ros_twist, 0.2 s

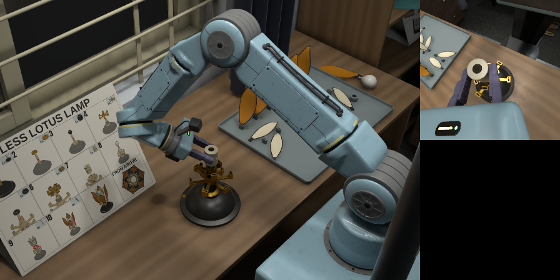R 455 62 190, -67 -55 -50, -64 77 0, 32. Base. Camera -205 781 1139, 50 -54 -67, -73 -69 2

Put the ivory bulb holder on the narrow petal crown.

twist: {linear: {x: 0.000, y: 0.001, z: -0.020}, angular: {x: 0.00, y: 0.00, z: 0.00}}
gripper: {position: 0.000}
cmd_vel: {linear: {x: 0.000, y: 0.000}, angular: {z: 0.00}}
